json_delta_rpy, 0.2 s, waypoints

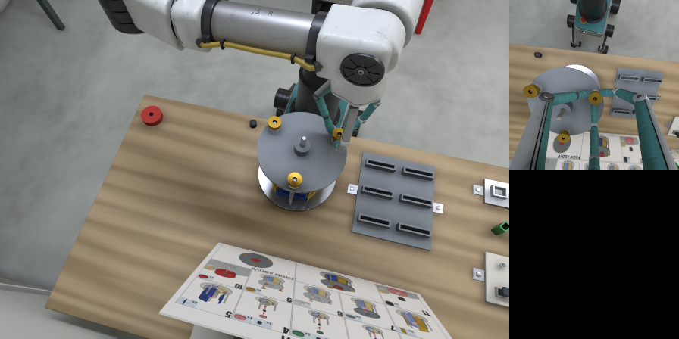R 414 93 153, 0 0 -100, 31 95 0, 22, tips 0 -15 199, 15 10 199, -16 10 199. Camera 782 75 738, -37 -17 -91, -35 94 -3

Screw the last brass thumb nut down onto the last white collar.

{"arm": {"position": {"x": 0.0, "y": 0.1, "z": -0.3}, "rotation": {"roll": 0.0, "pitch": 0.1, "yaw": -22.0}, "grip": 0.04, "thumb": {"thumb_x": 0.0, "thumb_y": 8.5, "thumb_z": -2.8}, "index": {"index_x": -14.2, "index_y": -9.2, "index_z": -5.1}, "middle": {"middle_x": 12.6, "middle_y": -6.4, "middle_z": -4.0}}}
